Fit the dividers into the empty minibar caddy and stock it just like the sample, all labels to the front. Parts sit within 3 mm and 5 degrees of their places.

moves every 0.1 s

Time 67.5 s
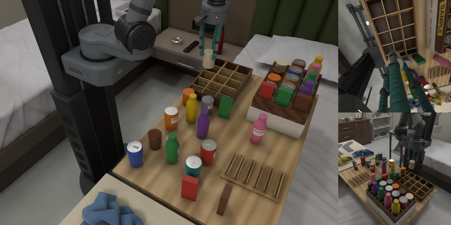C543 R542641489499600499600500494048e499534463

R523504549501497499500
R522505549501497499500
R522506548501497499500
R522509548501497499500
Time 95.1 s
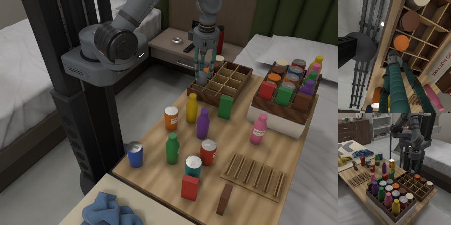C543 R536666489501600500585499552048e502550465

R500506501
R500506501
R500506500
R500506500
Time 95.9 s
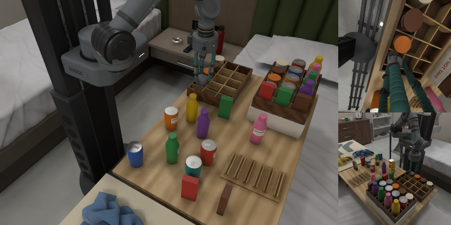C543 R536671489503600499585498552048e502553466

R500502500500500501510
hold
R501501500500500500500
R500500500
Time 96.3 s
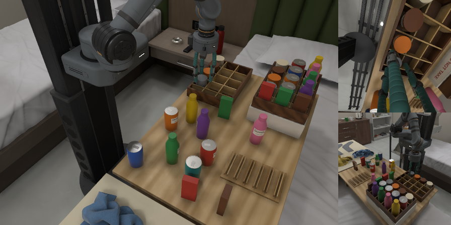C543 R536671489502600499585499552058e503554466

hold
R500500500
hold
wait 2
R500487500
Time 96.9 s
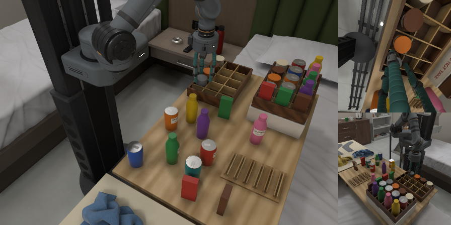C543 R536671489502600499585499552058e503554466

R500475497
R500469485500503500500
R500471470500507500500
R501476457500509501500
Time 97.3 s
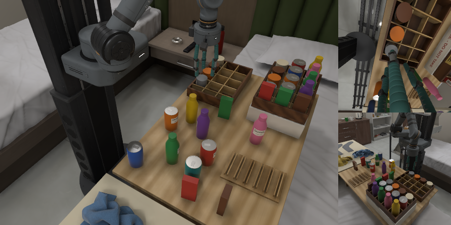C543 R536658480503600500588498547058e497546459

R502483449500510501500
R502487447500511501500
R502489447500511500500
R502489447500511500500
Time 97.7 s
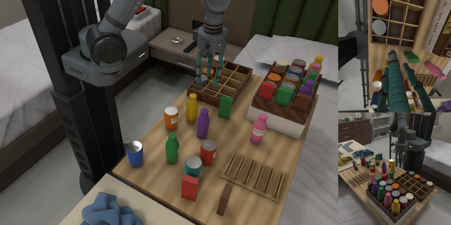C543 R537652457502600500595498532058e492541444

R502490447499511501500
R502492447499511501500
R503493447499512500500
R502494446500512500500
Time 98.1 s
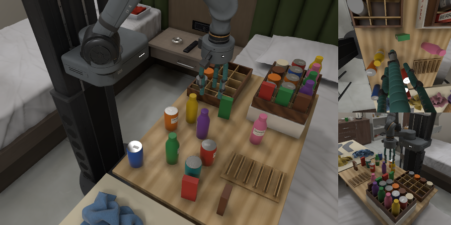C543 R537649437501600500599499517058e489540432

R502496446500511500500
R503498446499511500500
R503499446499511500500
R502500446499511500500e500511474
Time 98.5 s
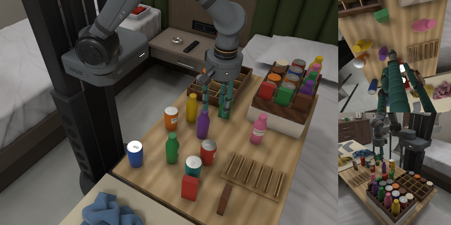C543 R538647410501600500600499498058e489541421

R502502446499511500500e502512474
R502504445499511500500
R503505446500511500500
R503506447500511500500
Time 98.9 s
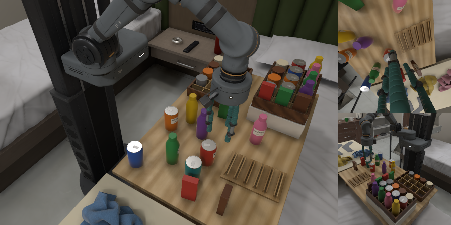C543 R538649386500600501598500481058e490547409

R502507446499511500500
R502508446499511500500
R503509447499511500497
R503510447499511499497
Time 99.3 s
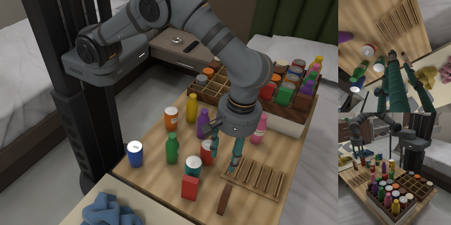C543 R539653362500600501594501465058e495556396

R502510449498510499500
R502510458498509500500
R502510469499507500497
R502507484
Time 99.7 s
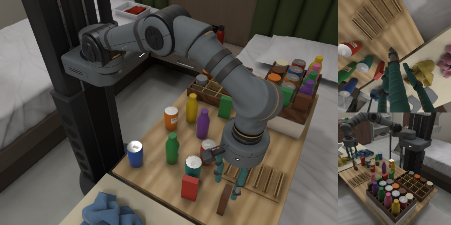C543 R539657346499600501589501454055e498567385

R501502495
hold
hold
hold
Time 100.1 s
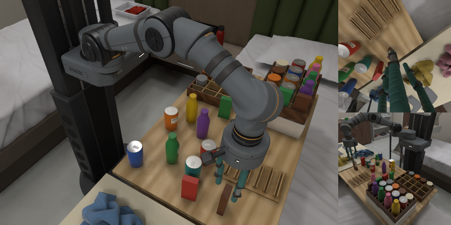C543 R539657346500600500589500454055e498567385

hold
hold
R499510500
R499521500499501500500
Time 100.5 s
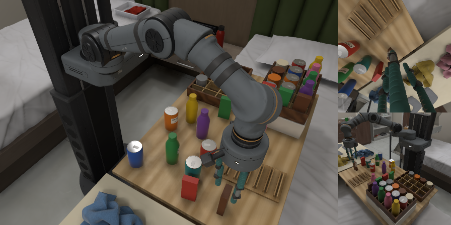C543 R539658346500600500589500454055e498568385

R499525500
R500522500500500500470
R500514500
R500506500
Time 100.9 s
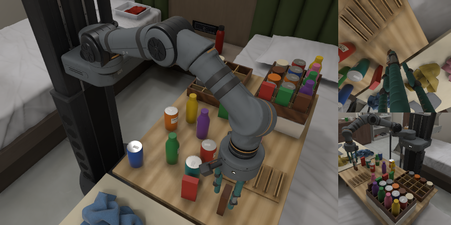C543 R539668346500600500588500453050e499572384

hold
hold
hold
hold
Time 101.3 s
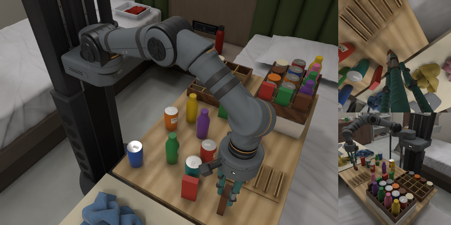C543 R539668346500600499588500453030e499572383

hold
R500499500500500500494
hold
R500500500
hold
R500498500
R501487502500499500500
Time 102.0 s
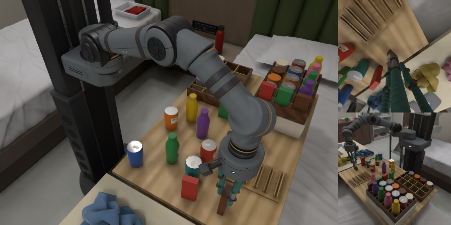C543 R539667346500600499589500453030e499572384

R501474506500498500500
R503467519500493500500
R505466533500487500500e494473521
R506469543500483501500
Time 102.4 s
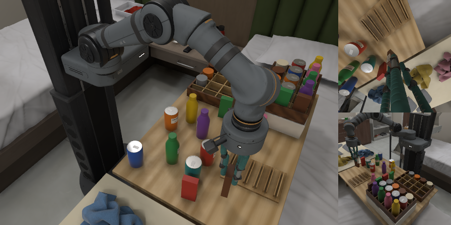C543 R541655353501600499593499463030e497562390

R505473547501482501500
R506478548501481501500
R506482549501481501500
R507485551501481501500
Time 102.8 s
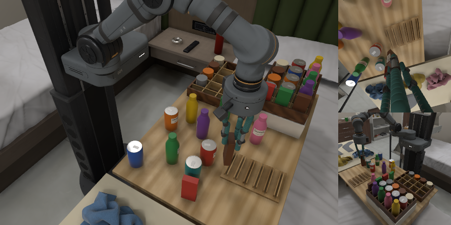C543 R544644377501600499600499494030e495551402

R507487553501481501500
R507490553501481501500
R507492553501481501500
R507494553501481500500
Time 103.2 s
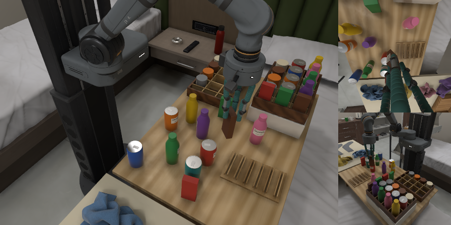C543 R547639400500600499597500523030e495545415

R507495553501481500500
R507496553501481500500
R507497553500482501500
R507497553500482501500e504501524
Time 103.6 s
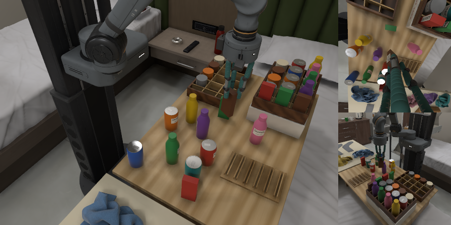C543 R551638423500600499587501550030e496542426

R507498553501481500500e504501523
R507498552501481500500
R507498553501482500500
R508500554500482500500
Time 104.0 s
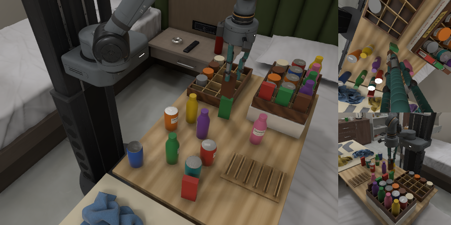C543 R554637446500600499569500572030e499542437

R507504552500482500500
R505517543501485500500
R504531532501489500500
R503535517501494499500
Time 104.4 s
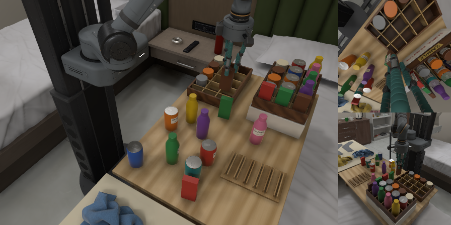C543 R557646464500600499553501585030e506546448

R501530505
R500517500
R500505498
R500500499500500500500
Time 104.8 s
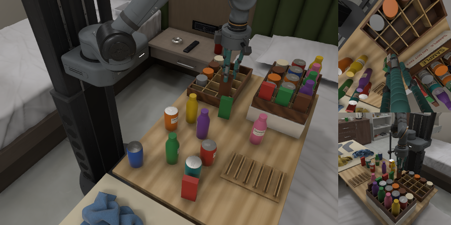C543 R557653464501600500553500585030e508549449

R500500500
R500501500
R500507500
R499514499
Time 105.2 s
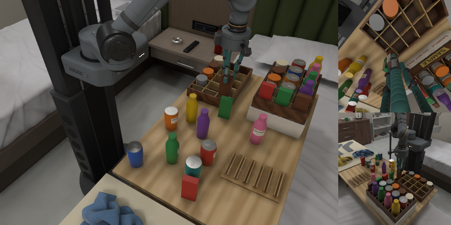C543 R557655464500600500553500585030e509550449

R499518499
R500520500
R501521500
R500520500
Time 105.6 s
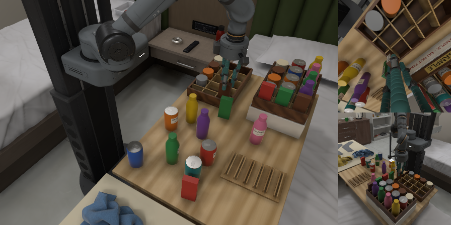C543 R557664464500600500553500585030e512554450

R500513499
R500505499e500505499
Re499503499
R500501500500500500512
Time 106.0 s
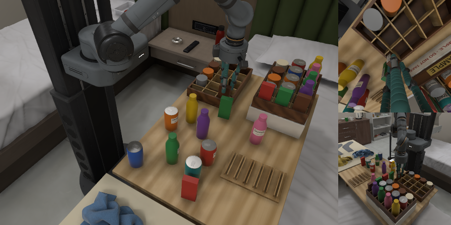C543 R557666464501600500553500585030e512556450

hold
hold
hold
hold
hold
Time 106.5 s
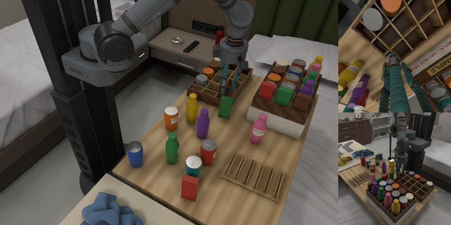C543 R557666464500600500553500585042e512556450

R500487500
R500475499500502500500
R499473497500512500500
R499479495500524500503
